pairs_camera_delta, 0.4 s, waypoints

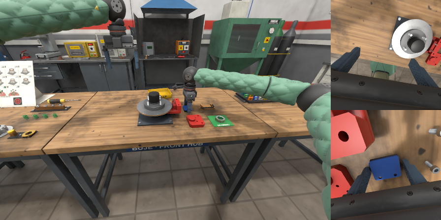R 139 -15 771, 0 85 52, -9 -52 85, 72. L -193 -204 557, 0 85 52, 99 -5 9, 110. Base. Head -6 31. Camera 409, 0 -85 -53

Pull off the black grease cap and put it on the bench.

R: position x=+0 y=-9 z=-5 rotation rx=+0.1 ry=+0.1 rz=-0.1 | L: position x=+15 y=+8 z=+7 rotation rx=-0.1 ry=+0.4 rz=+0.3 grip=-34 | base forward=+0 left=+0 turn_left=+0.0
